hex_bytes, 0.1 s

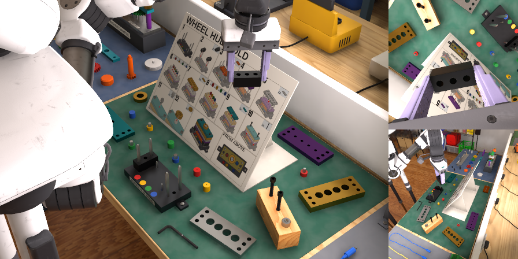R 110 653 968, -1 100 1, -100 -1 -7, 58. Base. Camera 1861, 0 64 77, 100 0 0

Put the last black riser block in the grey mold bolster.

80080080080080080090979F752800
